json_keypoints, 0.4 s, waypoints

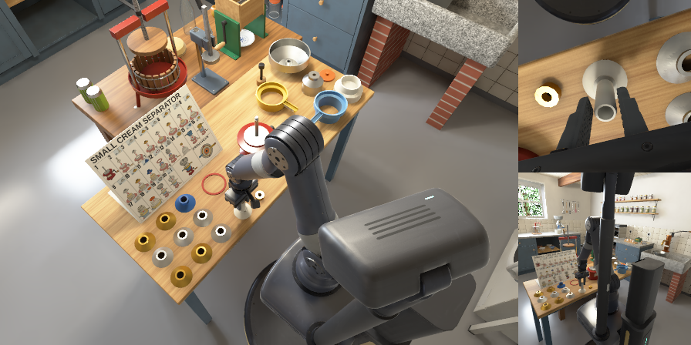R 395 -20 67, 0 1 -100, 1 100 1, 31. Base. Camera 17 348 1155, 33 -39 -86, -76 -65 1
{"arm": {"points": [394.9, -20.8, 187.4, 395.0, -45.7, 67.3, 395.5, 5.2, 67.5]}, "base": [0.0, 0.0, 0.000]}

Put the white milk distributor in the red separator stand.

{"arm": {"points": [394.2, -21.3, 186.9, 394.6, -35.5, 66.8, 394.8, -5.7, 67.0]}, "base": [0.1, -0.2, 0.000]}
